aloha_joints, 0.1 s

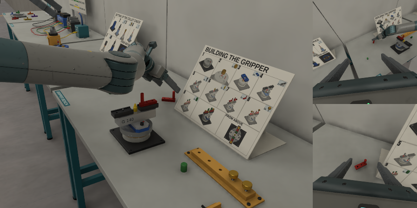R joints 75 11 -88 71 -142 57 62, 853 35 883, 69 16 -71, 23 -97 0, 99. L joints 53 71 -8 144 -94 93 40, 481 332 1194, 71 -24 -66, -36 -93 -4, 128. Torso joints 702. Base. Camera 229 -941 1353, 45 78 -43, 87 -50 0
[0.933, 1.235, -0.133, 2.519, -1.646, 1.626, 0.702, 1.00, 1.315, 0.183, -1.544, 1.244, -2.483, 1.002, 1.077, 0.78, 0.702, 0.000, 0.000, 0.000]

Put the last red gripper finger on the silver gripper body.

[0.933, 1.235, -0.133, 2.519, -1.646, 1.626, 0.702, 1.00, 1.312, 0.183, -1.544, 1.238, -2.483, 0.997, 1.073, 0.78, 0.702, 0.000, 0.000, 0.000]
